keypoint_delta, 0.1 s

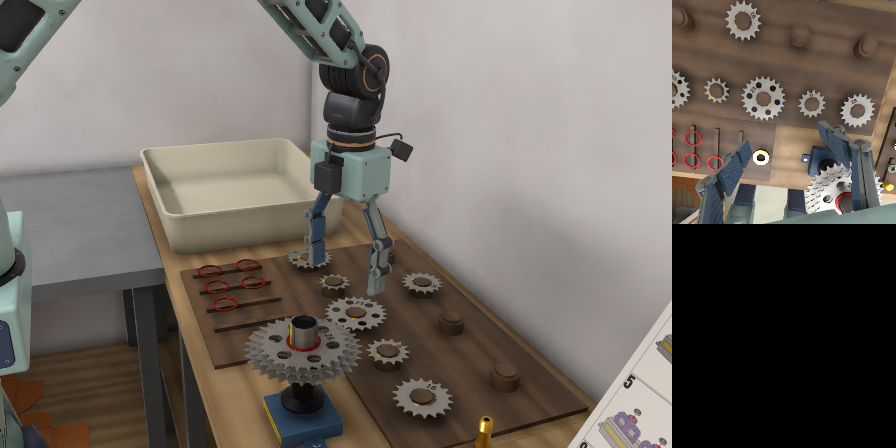R 28 433 818, 0 100 -1, 70 0 -71, 105. Base. Camera 574, 1 41 91, 100 -3 0

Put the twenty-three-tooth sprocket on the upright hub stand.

R512530535488500488514500517 B500500500
